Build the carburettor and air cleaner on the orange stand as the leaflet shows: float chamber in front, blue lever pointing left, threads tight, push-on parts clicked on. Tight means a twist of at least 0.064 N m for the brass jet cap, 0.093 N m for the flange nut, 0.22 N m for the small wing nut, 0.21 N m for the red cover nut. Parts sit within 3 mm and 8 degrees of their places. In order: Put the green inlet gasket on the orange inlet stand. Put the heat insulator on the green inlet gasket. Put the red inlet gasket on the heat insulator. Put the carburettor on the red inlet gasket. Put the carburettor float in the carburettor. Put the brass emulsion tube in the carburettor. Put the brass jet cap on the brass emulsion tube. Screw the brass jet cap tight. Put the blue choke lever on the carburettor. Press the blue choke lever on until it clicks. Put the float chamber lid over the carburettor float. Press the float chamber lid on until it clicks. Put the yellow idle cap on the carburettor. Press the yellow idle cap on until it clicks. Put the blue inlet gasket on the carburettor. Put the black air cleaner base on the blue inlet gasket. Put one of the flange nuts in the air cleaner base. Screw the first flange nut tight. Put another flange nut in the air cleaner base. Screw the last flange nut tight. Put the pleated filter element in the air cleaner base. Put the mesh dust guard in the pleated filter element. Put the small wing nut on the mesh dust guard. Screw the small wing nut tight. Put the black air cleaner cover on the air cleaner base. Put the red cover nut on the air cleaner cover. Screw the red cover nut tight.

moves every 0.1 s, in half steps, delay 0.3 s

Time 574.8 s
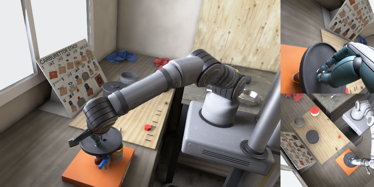C529 R480616371515599507458500591002t512529604i514550605m505538553e552552385

Rt504509497i501492497
Rt501503499i500497499
Rt500499500i500501500
Rt500498500i500501500
Rt500498500i500501500
Rt501497500i500502500
Ri500503500
Rt500498500
R499500503t500498500i500501500m500499503
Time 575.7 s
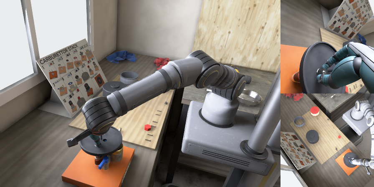C529 R480616371516599507459500591006t512526604i514553605m505538553e552553385

Ri499500500m500500505
Ri499500500m500500505
Rm500500502
Rm500499504
hold
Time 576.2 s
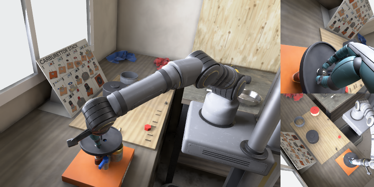C529 R480616371516599507459500591009t512524604i513555605m505537555e552553385

Rm500499503
Rm500500502
hold
R501498502500498500500
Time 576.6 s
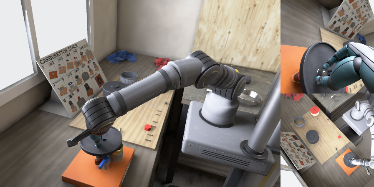C529 R480616371516599507459500591009t512524604i513555605m506536561e552553385

R501498502500484500500
R501498502500470500500
R501498502500456500500
R503500501500450500500
R502500499500446500500
R502498499500446500500
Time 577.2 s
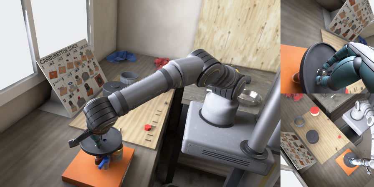C529 R480616371515599508454500589009t512524604i513555605m506536562e553551385

R501498502500446500500
R501498502500448500500
R503498501498448501500
R503498501498448501500
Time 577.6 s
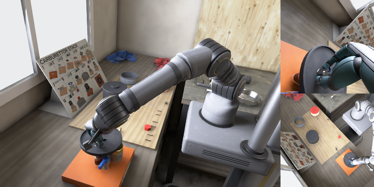C529 R480616371512598512431500573009t512524604i513555605m506536562e558544386

R503498501500446500500
R501500502500446500500
R501500502500446500500
R501500502499446498500
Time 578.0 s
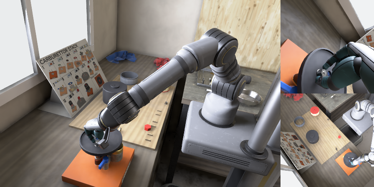C529 R480616371508599515414500551009t512524604i513555605m506536562e562537390

R503498501500448500500
R503498501500448500500
R503498501500448500500
R501498502500450500500
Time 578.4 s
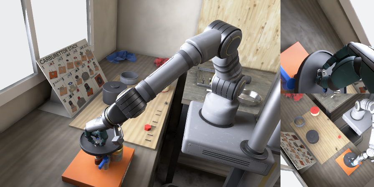C529 R480616371504598517403500524009t512524604i513555605m506536562e564532394

R501500504500462500500
hold
hold
R499498503
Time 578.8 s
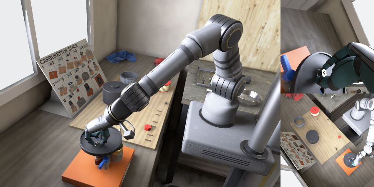C529 R480616371499598518400500496009t512524604i513555605m506536562e566529398

hold
hold
hold
Rt500503500i500497500
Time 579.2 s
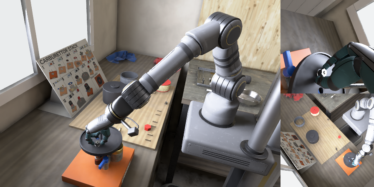C529 R480616371497598518401500486009t512524604i513555605m506536562e566528400

Rt500505500i500495500
Ri500495500
Rt500505500i501494500
Rt500499500i501494500
Rt501503499i501496499
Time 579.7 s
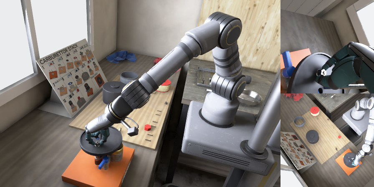C529 R480616371497598518401500486005t512526605i513552606m506536562e566528400

Rt501508498i501493497m500500498
Rm500500497
Rt501509498i501492498
Ri501492498m500500497
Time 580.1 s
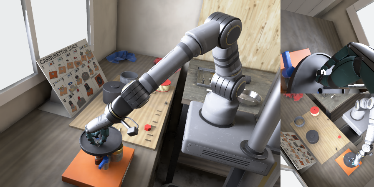C529 R480616371497598518401500486003t513527605i513549606m506536562e566528400

hold
Rm500500497
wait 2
R501500502497510499500t501511497i502489496m500500498
R501500502497522499500t501512496i502488495
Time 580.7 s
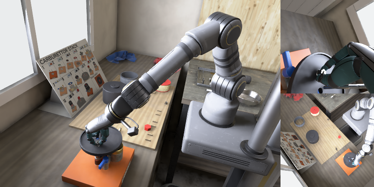C529 R480616371497598518401500486002t513528605i513549606m506537556e566528400

R499500503500530500500m500500498
R499500503500534500500m500501498
R499498503500536500500i502488496
R501498502500536500500
R499498503500536500500
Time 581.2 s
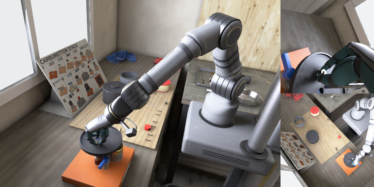C529 R480616371499599517400500494002t512528605i513549605m506537554e566529399

R499498503500534500500
R499500503500526500500
hold
Rt505512496
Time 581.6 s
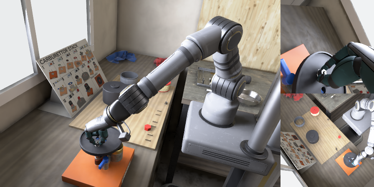C529 R480616371502599517401500511002t511528604i513549606m506538553e565531396

hold
hold
R501498502500508500500t506513496
R501498502500516500500t505514495i502487495
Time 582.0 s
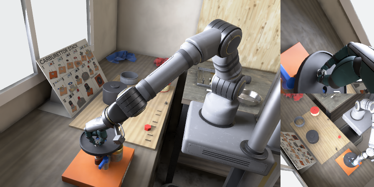C529 R480616371504599517403500524002t510528604i513549606m506538553e564532394

R501498502500522500500
R501498502500524500500
R501498502500526500500
R501498502500524500500
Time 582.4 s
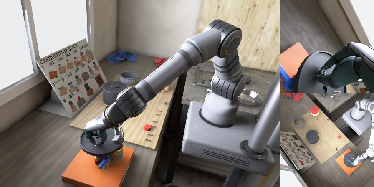C529 R480616371505599516404500527002t511528604i513549606m506538553e564533393

R501498502500518500500
Rt506514496
hold
hold
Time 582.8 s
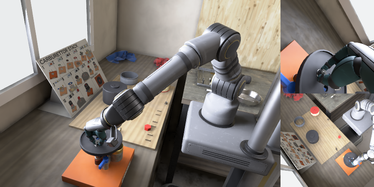C529 R480616371507599516408500539002t511528604i513549606m506538553e563535391

hold
R501500502500514500500t506515495i502486495
R501500502500526500500t506516495
R501500502500538500500
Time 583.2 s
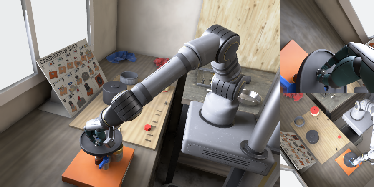C529 R480616371507599516410500543002t511528604i513549606m506538553e563536391

R501498502500542500500
R499498503500544500500
R499500503500542500500
R501500502500530500500
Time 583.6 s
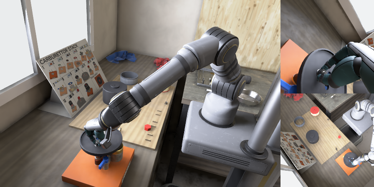C529 R480616371509599515415500552002t511529604i513549606m506538553e562537389

R501500502500518500500
R501498502t507515495i503485495
Rt501513495i503486494
Rt496510496
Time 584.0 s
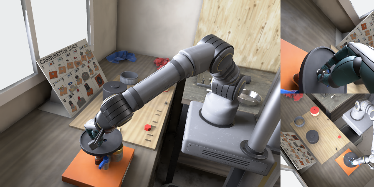C529 R480616371512599513428500569000t512530604i513548606m506538553e559542387

hold
R501498502t498511496
hold
hold
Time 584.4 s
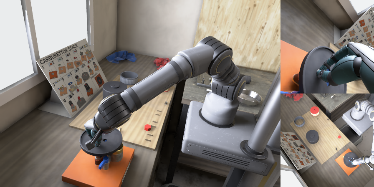C529 R479616371512599512431500572000t516534604i517545605m506538553e558543386

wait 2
Rt499507497i499490496m500500501
Rt497498500i497499499m500499505
Rt497491501i497508500m500499507
Rt497489501i497510500m499501506
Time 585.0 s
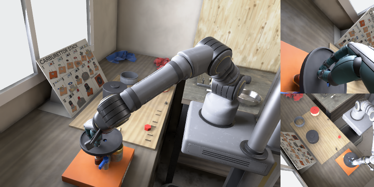C529 R479616370512599512431500572000t516534604i517545605m506538553e558543386

Rt497489501i497511501m499500505
Rt498494500i497508500
Rt500499500i499502500m500500501
Ri500499500m500500501
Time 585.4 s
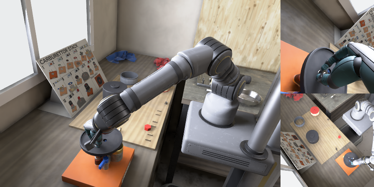C529 R479616371512599512431500572007t513526604i514553605m505537560e558543386

hold
hold
hold
hold
R501500502500498500500
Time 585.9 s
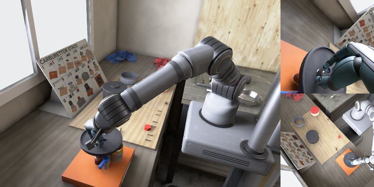C529 R480616371512599512430500572010t513523605i513556605m505537562e558543386

R501502502501484502500
R501502504501468502500
R503502503501456502500
R503500503501450502500
R503500501501448502500
R501500502500446500500
R501500502500446500500
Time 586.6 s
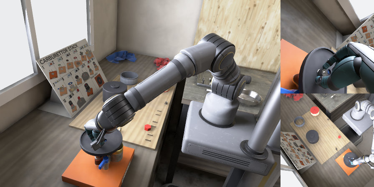C529 R480616371510599514422499563010t513523605i513556605m505537562e560540387

R501500502500446500500
R503500501500446500500
R503500501500446500500
R503500503500446500500
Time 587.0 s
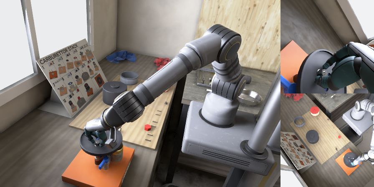C529 R480616371505599517408498538010t513523604i513556605m505537563e564535391

R501500504500446500500
R501500504500448500500
R501500502500448500500
R501500502498448501500
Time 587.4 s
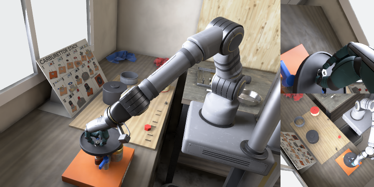C529 R480616371500598517401498510010t513524604i513556605m505537563e566530395

R500498504498450501500
R500498504498462501500
hold
R499500503500490500500
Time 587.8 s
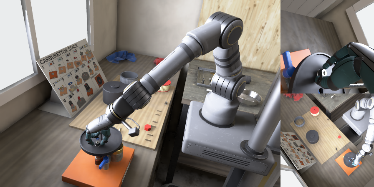C529 R480616371495598517402498482010t513524604i513556606m505537563e566527401

hold
hold
hold
hold
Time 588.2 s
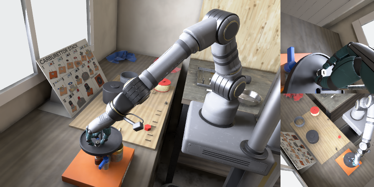C529 R480616371492598516406498466010t513523604i513556606m505537563e566526405

Ri500499500
Rt499505500i500495500
hold
Rt500505500i500494500
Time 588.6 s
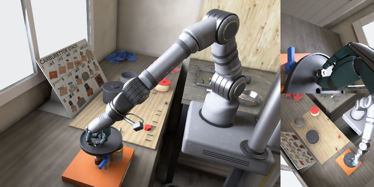C529 R480616371492598516406498465010t513523604i513556606m505537563e565526405

Rt500505500i500494500
Rt500505500i500494500
Rt500506500i501493500
Rt500506500i501494499
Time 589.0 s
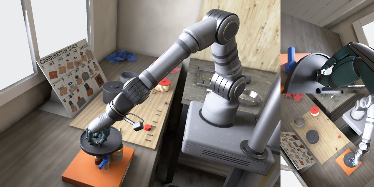C529 R480616371492598516406498466004t513527605i513550606m505537563e565526405

Rt501503499i501496499
Rt501509497i501491497m500500498
Rt501511496i501489496m500500497
Rt501512497
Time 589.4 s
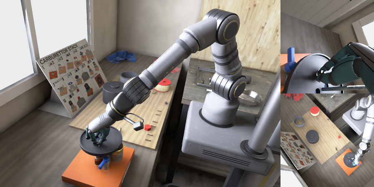C529 R480616371492598516406498465000t512530606i514546606m505537563e565526405

R501500504m500500497
Ri502491497
Rm500500497
hold
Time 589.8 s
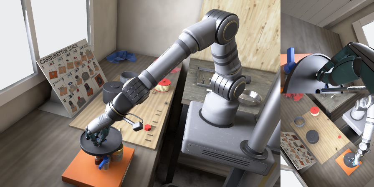C529 R480616371492598515406498465000t512530605i514544605m505537560e565526405

Rm500500497
hold
Rt503509497i500493497
Rt503502498i499501499m500499503
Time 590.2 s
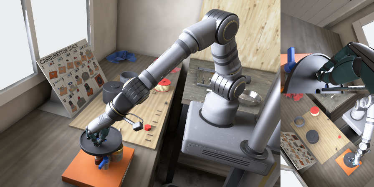C529 R480616371492598515406498466000t510531605i515544606m505537557e565526405

Rt503495499i498511500m500500505
Rt504494500i498512500m500500505
Rm500500504
Rt501497500
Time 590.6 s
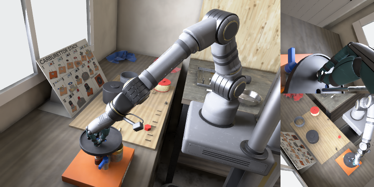C529 R480616370492599515406498465000t509528605i514544606m505537557e565526405

hold
hold
hold
hold
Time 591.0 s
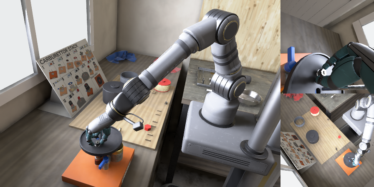C529 R480616371492598516406498466010t512524605i513555606m505537562e565526405

hold
Ri500499500
hold
Rt500505500i500494500
R501498502501500497500i500494500
R501498502500500496500t500505500
Rt501507498i501492497m500500499
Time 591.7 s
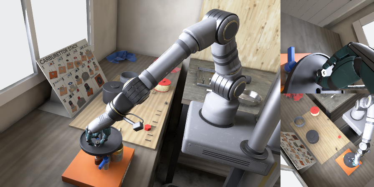C529 R480616371492598516406498466010t512524604i513555606m505537562e565526405

Rt501513496i502486495m500500497
Rt501514495i502486494
Rt502516494i503484494m500500497
Rt502517494m500500497
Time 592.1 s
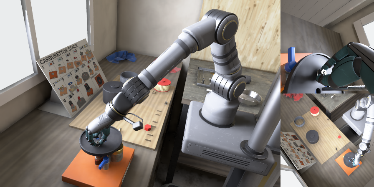C529 R480616371494599516406500466003t512528605i513550606m505537562e565526405

Ri503484494
Rm500500497
Rt502516494i502485494
Rt502514495i501486495m500500498
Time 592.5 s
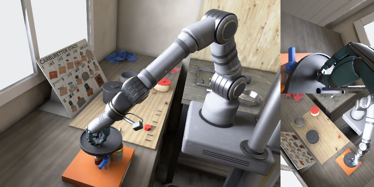C529 R480616371494599516406500465002t513528604i514549605m505537558e565526406

Ri501488495m500500498
Rt500508497i500492496m500500498
R498498505500508500500t500507498i501493497m500500498
R498498505500520500500t499507498i501492497m500501498
R498500505500530500500t500512496i502488495
